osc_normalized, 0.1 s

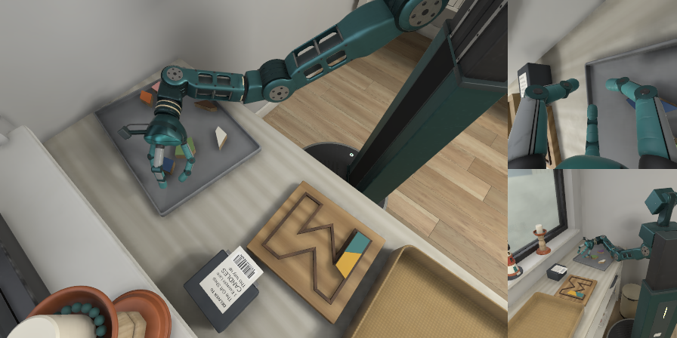R 577 382 69, -6 68 -73, 7 -73 -68, 49, tips 0 -33 153, 28 16 152, -29 17 152. Base. Camera 308 640 677, 8 -47 -88, -98 -18 0

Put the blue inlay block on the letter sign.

[0.000, -0.004, 0.006, 0.000, 0.000, 0.000, 0.34, 0.000, 0.000, 0.000, 0.000, 0.000, 0.000, 0.000, 0.000, 0.000, 0.000, 0.000, 0.000]
